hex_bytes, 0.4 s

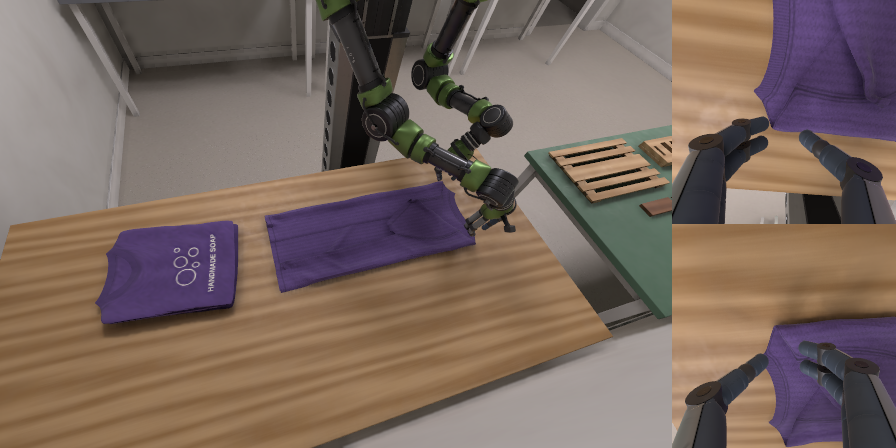R 515 790 503, 0 100 0, -96 0 -29, 33, tips 0 -26 145, 12 24 147, -12 24 146. L 452 789 716, 0 100 0, -96 0 -29, 33, tips 0 25 145, 12 -25 147, -12 -24 146. Base. Camera 1663, 6 84 53, 100 -8 0

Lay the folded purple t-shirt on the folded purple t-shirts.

8007ED804800800800BD58008008008008008008008008008037F3803800800800BC98008008008008008008008008007FF7F7801
